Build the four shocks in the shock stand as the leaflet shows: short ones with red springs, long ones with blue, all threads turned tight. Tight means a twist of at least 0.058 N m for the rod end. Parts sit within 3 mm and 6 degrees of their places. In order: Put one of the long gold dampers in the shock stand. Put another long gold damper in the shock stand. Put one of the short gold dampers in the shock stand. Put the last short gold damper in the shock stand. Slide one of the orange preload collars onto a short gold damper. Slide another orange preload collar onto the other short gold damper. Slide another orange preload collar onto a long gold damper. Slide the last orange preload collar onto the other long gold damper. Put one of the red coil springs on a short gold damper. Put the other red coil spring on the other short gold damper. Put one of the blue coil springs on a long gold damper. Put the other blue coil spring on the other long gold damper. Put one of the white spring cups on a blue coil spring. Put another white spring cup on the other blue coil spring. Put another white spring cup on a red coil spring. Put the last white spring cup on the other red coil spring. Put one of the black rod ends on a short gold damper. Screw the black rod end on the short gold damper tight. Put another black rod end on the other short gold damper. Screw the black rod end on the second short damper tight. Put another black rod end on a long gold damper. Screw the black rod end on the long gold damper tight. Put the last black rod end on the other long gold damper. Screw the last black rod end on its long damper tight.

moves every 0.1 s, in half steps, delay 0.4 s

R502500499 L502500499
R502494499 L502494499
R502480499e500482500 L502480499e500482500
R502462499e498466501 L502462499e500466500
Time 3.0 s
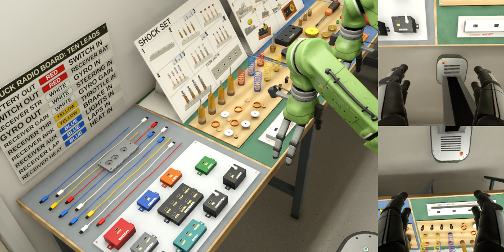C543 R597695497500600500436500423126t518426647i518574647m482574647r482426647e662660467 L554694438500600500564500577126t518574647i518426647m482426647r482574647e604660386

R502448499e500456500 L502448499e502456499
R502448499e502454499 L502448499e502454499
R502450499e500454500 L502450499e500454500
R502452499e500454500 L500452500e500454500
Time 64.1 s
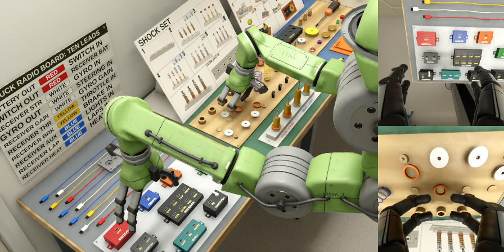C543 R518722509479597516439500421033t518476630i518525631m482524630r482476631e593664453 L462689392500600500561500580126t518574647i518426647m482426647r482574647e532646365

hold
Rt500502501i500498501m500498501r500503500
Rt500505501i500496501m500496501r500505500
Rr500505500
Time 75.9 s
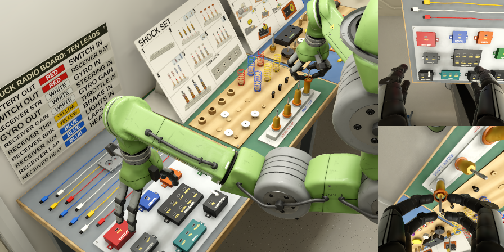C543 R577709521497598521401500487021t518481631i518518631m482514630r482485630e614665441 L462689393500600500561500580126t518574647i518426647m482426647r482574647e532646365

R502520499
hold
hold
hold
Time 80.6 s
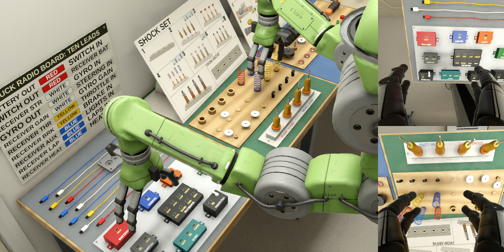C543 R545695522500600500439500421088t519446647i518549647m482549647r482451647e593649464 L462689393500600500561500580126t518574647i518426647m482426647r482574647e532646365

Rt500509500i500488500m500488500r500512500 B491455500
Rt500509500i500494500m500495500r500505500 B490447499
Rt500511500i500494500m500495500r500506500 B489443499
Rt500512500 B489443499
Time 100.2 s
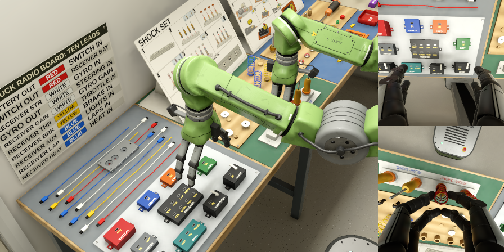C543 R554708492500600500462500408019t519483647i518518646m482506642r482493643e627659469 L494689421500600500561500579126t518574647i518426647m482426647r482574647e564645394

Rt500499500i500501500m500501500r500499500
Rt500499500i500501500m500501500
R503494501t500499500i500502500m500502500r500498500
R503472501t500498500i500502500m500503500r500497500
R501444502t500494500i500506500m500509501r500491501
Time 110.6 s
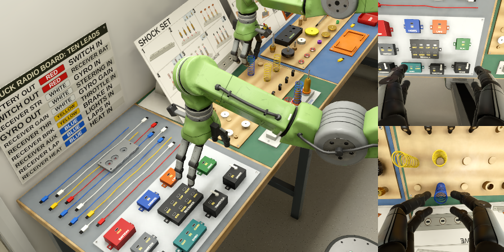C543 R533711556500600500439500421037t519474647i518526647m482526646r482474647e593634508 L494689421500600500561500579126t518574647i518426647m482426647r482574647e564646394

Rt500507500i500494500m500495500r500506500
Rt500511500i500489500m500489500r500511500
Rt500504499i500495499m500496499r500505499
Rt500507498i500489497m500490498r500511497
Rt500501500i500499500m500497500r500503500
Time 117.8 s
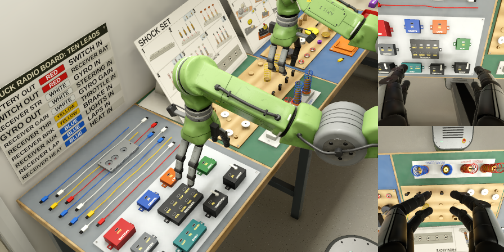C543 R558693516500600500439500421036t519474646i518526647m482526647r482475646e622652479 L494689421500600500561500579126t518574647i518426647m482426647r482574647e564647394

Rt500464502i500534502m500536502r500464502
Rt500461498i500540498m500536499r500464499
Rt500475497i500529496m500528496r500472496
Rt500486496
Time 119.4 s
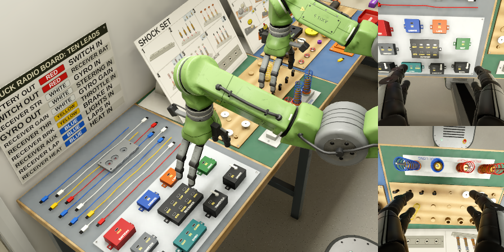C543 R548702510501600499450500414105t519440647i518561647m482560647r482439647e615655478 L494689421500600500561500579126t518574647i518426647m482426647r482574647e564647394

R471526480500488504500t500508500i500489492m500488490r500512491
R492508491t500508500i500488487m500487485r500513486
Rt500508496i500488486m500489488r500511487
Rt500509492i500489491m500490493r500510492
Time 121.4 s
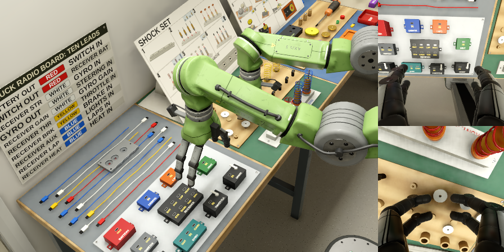C543 R530725498500600500470500405032t519476631i518524631m482524630r482476631e604657476 L494689421500600500561500579126t518574647i518426647m482426647r482574647e564647394

Ri500490500m500490500
Rt500505500i500495500m500494500r500505500
Ri500495500m500495500r500505500
Rt500497500i500501500m500497500r500505500
Rt500498499i500498499m500499500r500501499
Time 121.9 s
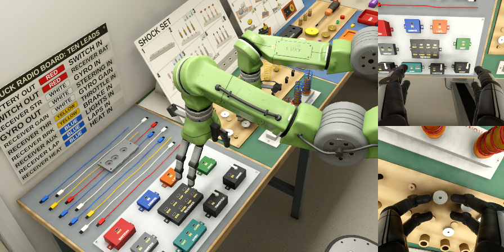C543 R530725498500600500470500405028t519478631i518522631m482522630r482478631e604657476 L494689421500600500561500579126t518574647i518426647m482426647r482574647e564647394

Rt500501498i500495497m500497498r500503498
Rt500505498i500492497m500495498r500504498
hold
Rr500503499
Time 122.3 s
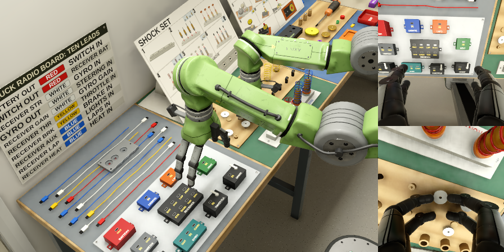C543 R530725498500600500470500405023t519479631i518518631m482516630r482484631e604657476 L494689421500600500561500579126t518574647i518426647m482426647r482574647e564647394

hold
hold
R503496501
R503488501
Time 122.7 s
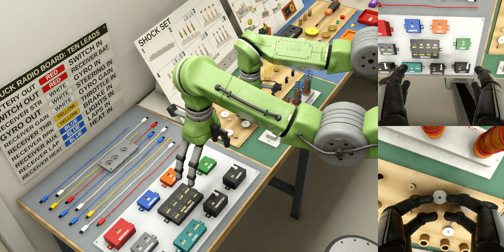C543 R530725498500600500470500405020t519480630i518517630m482511628r482487629e604657476 L494689421500600500561500579126t518574647i518426647m482426647r482574647e564647394

R503478501
R503470501
R515458505
R530442515
R554436528500502500500
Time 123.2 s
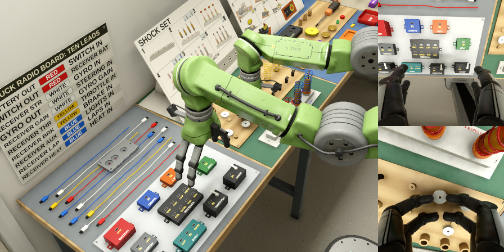C543 R530724498500600500470500405020t519480630i518516631m482511628r482488628e604657476 L494689421500600500561500579126t518574647i518426647m482426647r482574647e564647394

R579440541500504500500
R593448549499506498500
R598450553499506498500
R598452553501506497500
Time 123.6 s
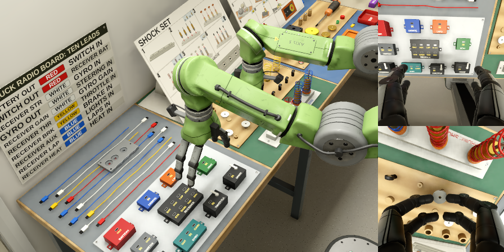C543 R534714500499600500470500405020t519480630i518516631m482511628r482488628e609657476 L494689421500600500561500579126t518574647i518426647m482426647r482574647e564647394

R599452552501506497500
R589454546501506497500
R573462540501506497500
R552476527
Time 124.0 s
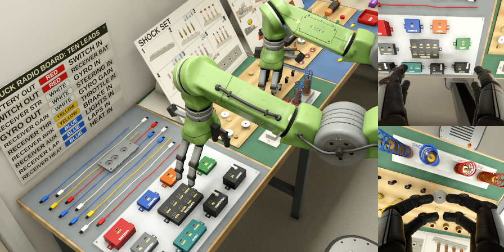C543 R552703510498600500466499406020t519480630i518516631m482510628r482488628e622657477 L494689421500600500561500579126t518574647i518426647m482426647r482574647e564647394

R526490512
hold
R502500499499500498500
R502498499499500498500
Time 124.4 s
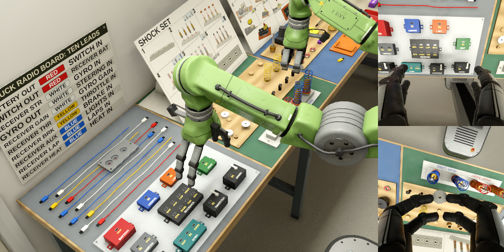C543 R568695519498600501462500407020t519480630i518516631m482510628r482488628e630654476 L494689421500600500561500579126t518574647i518426647m482426647r482574647e564647394

R502498499
hold
R509502495
R523510488501500502500
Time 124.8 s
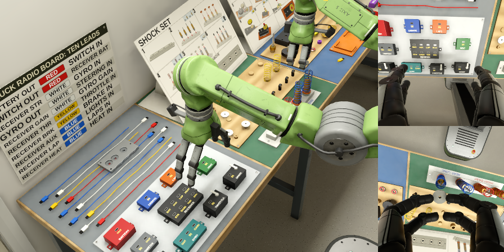C543 R570694520499600500462500408020t519480630i518516631m482510628r482488628e630654477 L494689421500600500561500579126t518574647i518426647m482426647r482574647e564647394

R527516486
R520518490
R509518495
R503518498
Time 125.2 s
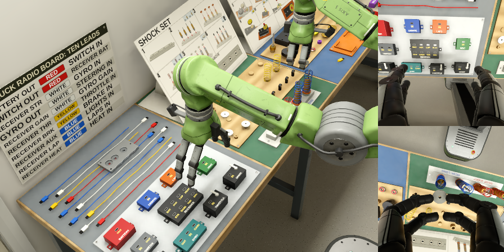C543 R571694519500600500462500408020t519480630i518516631m482510628r482488628e632655475 L494689421500600500561500579126t518574647i518426647m482426647r482574647e564647394

R500516500
R500514500
R502510499
hold
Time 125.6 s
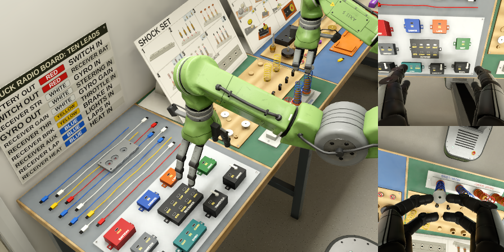C543 R574698518499600500462500408020t519480630i518516631m482510628r482488628e634657474 L494689421500600500561500579126t518574647i518426647m482426647r482574647e564647394

hold
hold
hold
Rt500502499i500497499
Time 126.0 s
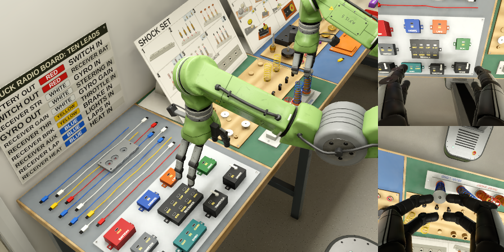C543 R573701518499600500462500408020t519480630i518516631m482510628r482488628e634658473 L494689421500600500561500579126t518574647i518426647m482426647r482574647e564647394

R503500501t500500501i500499500
Rt500499500i500501500m500501500r500499500
R502496499t500498500i500502500m500502500r500498500
R495474496t500497500i500503500m500503500r500497500
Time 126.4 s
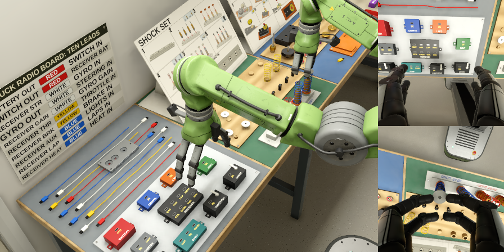C543 R574701518499600500462500408020t519480630i518516631m482510628r482488628e634658473 L494689421500600500561500579126t518574647i518426647m482426647r482574647e564647394

R484456489501502502500t500495500i500506500m500509501r500492501
R456470473501508502500i500507500m500511502r500490502
R426502456500512500500t500498500m500510502
R409526447499512498500r500495501
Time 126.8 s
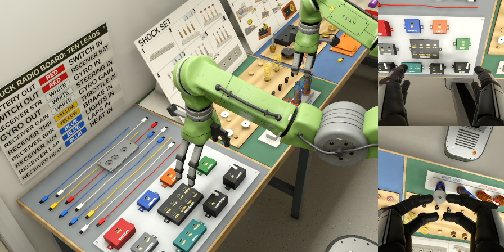C543 R574701518499600500462500408022t519479631i518517631m482512628r482487628e634657474 L494689421500600500561500579126t518574647i518426647m482426647r482574647e564647394

R407534447500514500500r500497501
R408538448498514501500m500502500
R409538447499514503500
R409536447499514503500
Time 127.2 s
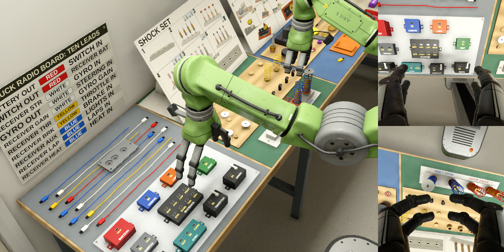C543 R563697511499600501457500410033t519475631i518524631m482522630r482478630e626657475 L494689421500600500561500579126t518574647i518426647m482426647r482574647e564647394

R410536445499514503500
R409538447499514503500
R413540450499512503500
R436544464499510503500
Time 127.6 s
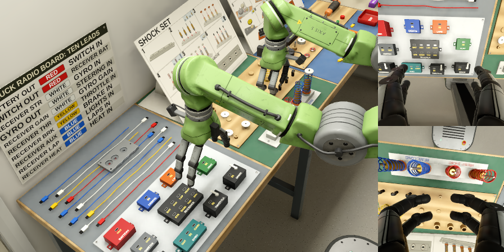C543 R544705501501600500448501414034t519475631i518525631m482524630r482476631e613658475 L494689421500600500561500579126t518574647i518426647m482426647r482574647e564647394

R463548478
R488534491500502504500
hold
hold
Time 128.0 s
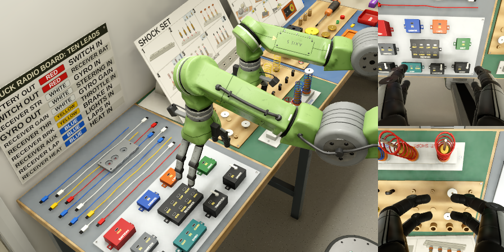C543 R525713490502600500441501419034t519475631i518525631m482525630r482476631e599655473 L494689421500600500561500579126t518574647i518426647m482426647r482574647e564647394

hold
R503522501
R504542502
R504536502
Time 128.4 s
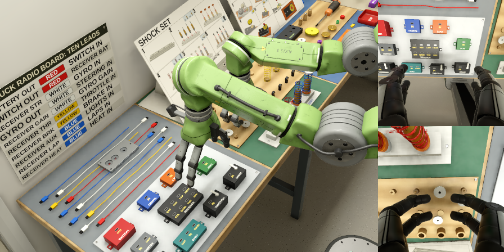C543 R522719488500600500439500420034t519475631i518525631m482525630r482476631e598655473 L494689421500600500561500579126t518574647i518426647m482426647r482574647e564647394

hold
R503500501
hold
Rt500504500i500497500m500498500r500503500
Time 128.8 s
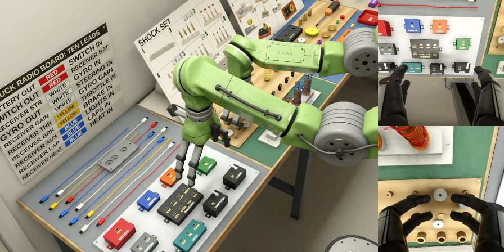C543 R522724488500600500440500420034t519475631i518525631m482525630r482476631e598656473 L494689421500600500561500579126t518574647i518426647m482426647r482574647e564647394

Rt500506500i500491500m500492500r500509500
Ri500493500m500490500r500505500
Rt500503500i500495500m500495500r500505500
Rt500497500i500500499m500495500r500504500
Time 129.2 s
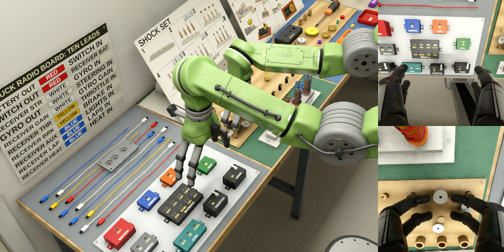C543 R522725488500600500439500420034t519475631i518525631m482525630r482476631e598656473 L494689421500600500561500579126t518574647i518426647m482426647r482574647e564647394

Rt500499499i500497498m500499499r500503498
Rt500501498i500494497m500496498r500505497
hold
Rt500504499i500493498m500496499r500504499
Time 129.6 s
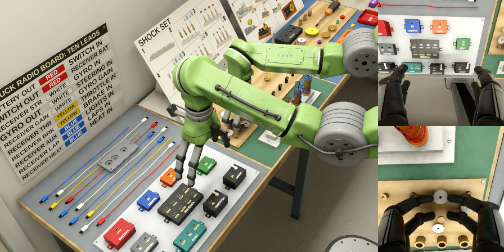C543 R522725488500600500439500420023t519480631i518519631m482517630r482482631e598656473 L494689421500600500561500579126t518574647i518426647m482426647r482574647e564647394

Rr500503500
hold
Ri500493498
hold
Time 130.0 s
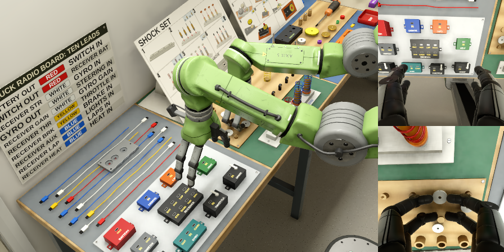C543 R522725488500600500439500420021t519480629i518517630m482513629r482487628e598656473 L494689421500600500561500579126t518574647i518426647m482426647r482574647e564647394

hold
R503500501
R503494501
R503484501
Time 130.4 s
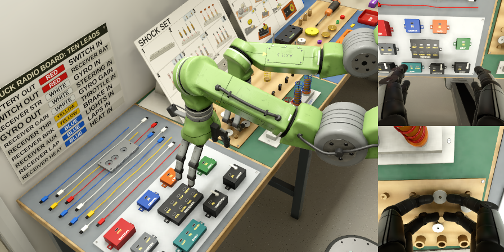C543 R522725488500600500439500420021t519480630i518517631m482511628r482489628e598656473 L494689421500600500561500579126t518574647i518426647m482426647r482574647e564647394

R503474501
R508464502
R521448508
R539436518
R565438533
R584444542
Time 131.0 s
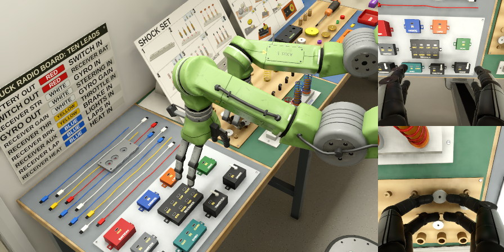C543 R522722488500600500439500420021t519480630i518516631m482511628r482489628e599656473 L494689421500600500561500579126t518574647i518426647m482426647r482574647e564647394

R595450548
R596450550
R596452550
R594452546
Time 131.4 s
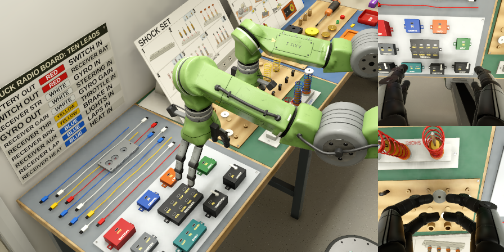C543 R532710493499600500439500420020t519480630i518516631m482511628r482490628e608658474 L494689421500600500561500579126t518574647i518426647m482426647r482574647e564647394

R579460538
R561468531
R536482518
hold
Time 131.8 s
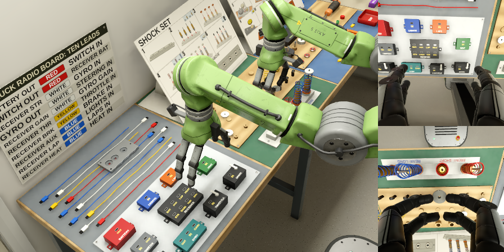C543 R551699503498600500439499420020t519480630i518516631m482511628r482490628e621659475 L494689421500600500561500579126t518574647i518426647m482426647r482574647e564647394

R503500501
hold
R503500498
R513506487
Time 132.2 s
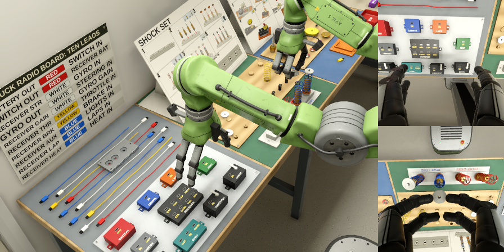C543 R561694509499600500440499420020t519480630i518516631m482511628r482490628e626657475 L494689421500600500561500579126t518574647i518426647m482426647r482574647e564647394

R524512478501500502500e531500481 Le498502501
R521518480e527504483
R510518489501500502500e514508492
R503520498e505512497
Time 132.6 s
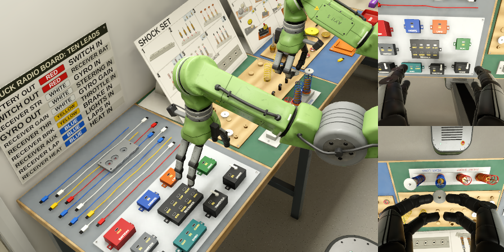C543 R561694509500600500439500420020t519480630i518516631m482511628r482490628e627657474 L494689421500600500561500579126t518574647i518426647m482426647r482574647e564647394

R500516500
R502514499
R502512499
hold
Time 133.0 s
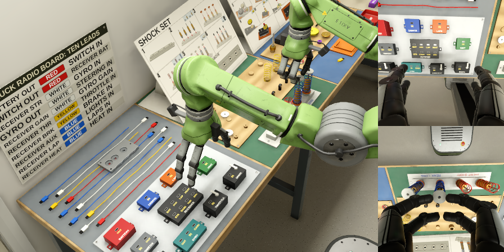C543 R564698505499600501439500420020t519480630i518516631m482511628r482490628e631658472 L494689421500600500561500579126t518574647i518426647m482426647r482574647e564647394

R503502501
hold
hold
R502500499
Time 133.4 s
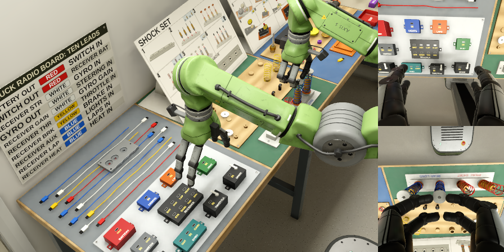C543 R564701506499600501439500420021t519479630i518516631m482511628r482490628e631659472 L494689421500600500561500579126t518574647i518426647m482426647r482574647e564647394

hold
Rt500502499i500497498
Rt500501500i500499500
Rt500499500i500501500m500501500r500499500
Rt500498500i500502500m500502500r500498500
R497486499501502502500t500497500i500503500m500503500r500497500
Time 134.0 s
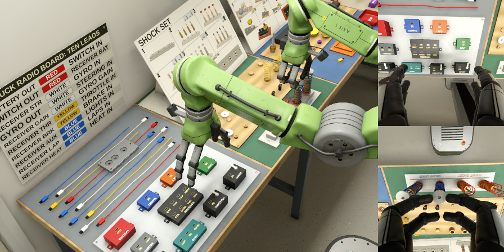C543 R564701506499600501439500420021t519479630i518516631m482511628r482490628e631659472 L494689421500600500561500579126t518574647i518426647m482426647r482574647e564647394

R487460498t500496500i500505500m500507501r500493501
R463464492500506500500t500495500i500507500m500511501r500489501
R428500485499512498500t500498500r500490502
R402534482499516498500m500507501r500493501
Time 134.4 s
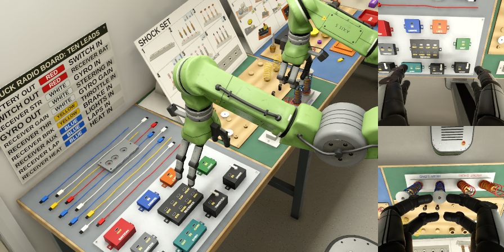C543 R564700506499600501439500421024t519478630i518518631m482513629r482488628e631659472 L494689421500600500561500579126t518574647i518426647m482426647r482574647e564647394

R391548482500516500500t500501500
R394552483499516503500t500501500
R395552482499516503500t500501500
R397552481499516503500
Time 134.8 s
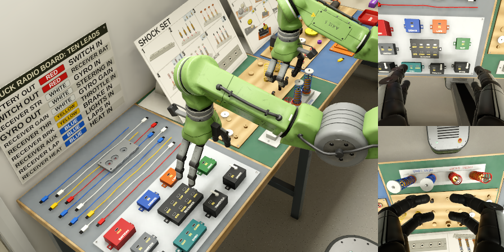C543 R551699503500600501434501425034t519474630i518524631m482523630r482477630e620657475 L495689421500600500561500579126t518574647i518426647m482426647r482574647e564647394

R397552481499516503500
R410550482500514504500
R429546487500510504500
R459536494500506504500
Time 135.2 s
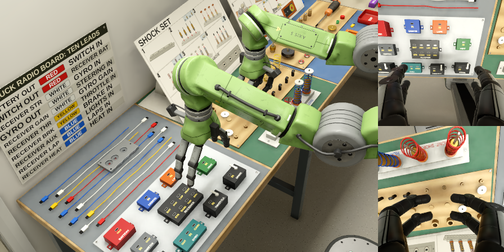C543 R528710499502600500426501433033t519475630i518525631m482524630r482476630e602654477 L494689421500600500561500579126t518574647i518426647m482426647r482574647e564647394

R485518498
hold
hold
R503496501499500503500
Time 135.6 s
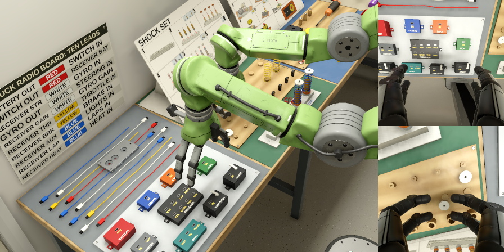C543 R513720497502600500421502439033t519475630i518525631m482524630r482476630e587645478 L494689421500600500561500579126t518574647i518426647m482426647r482574647e564647394

R503510501499496503500
R506532499498486501500
R509538499500484500500
R507520500501490502500
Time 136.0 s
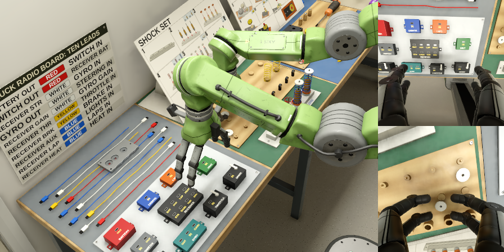C543 R513721496500600500421500439033t519475630i518525631m482524630r482476630e587645478 L494689421500600500561500579126t518574647i518426647m482426647r482574647e564647394

hold
hold
hold
hold
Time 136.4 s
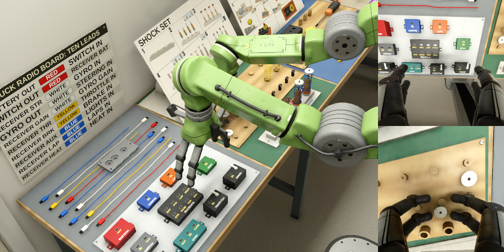C543 R513727496500600500426500433033t519475630i518525631m482524630r482476630e587646478 L494689421500600500561500579126t518574647i518426647m482426647r482574647e564647394

Rt500503500i500497500m500498500r500502500
Rt500509500i500491500m500492500r500508500
Rt500501500i500498499m500499500r500501500
Rt500502499i500496498m500496499r500504499
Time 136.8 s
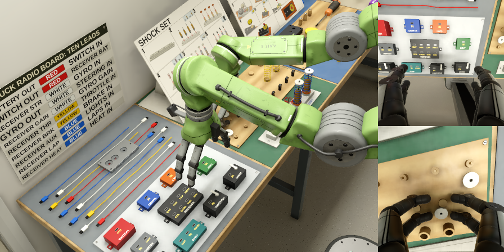C543 R514726496499600500426500433033t519475630i518525631m482524630r482476630e588646478 L494689421500600500561500579126t518574647i518426647m482426647r482574647e564647394

Rt500501500i500496500m500497500r500503500
Rm500496501r500504501
Rt500503501i500496501m500496501r500504501
R503500501500502500500t500504500m500501500r500499500
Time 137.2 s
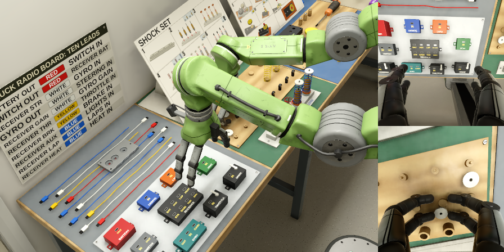C543 R514727496499600500426500433024t519479630i518520630m482521630r482480630e588646478 L494689421500600500561500579126t518574647i518426647m482426647r482574647e564647394

Rt500501500i500499500m500499499r500501499
Rt500500499i500497498m500496498r500504498
Rt500500499i500495498m500493498r500506498
R504498500500498500500t500501499i500496498
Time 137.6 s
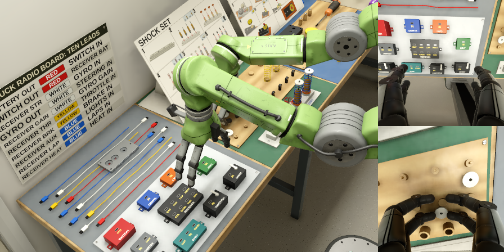C543 R514726496499600500426500433016t519483631i518515631m482518631r482482631e587646478 L494689421500600500561500579126t518574647i518426647m482426647r482574647e564647394

R503492498t500501499
R503484498
R503472501m500494497r500507497
R505464501
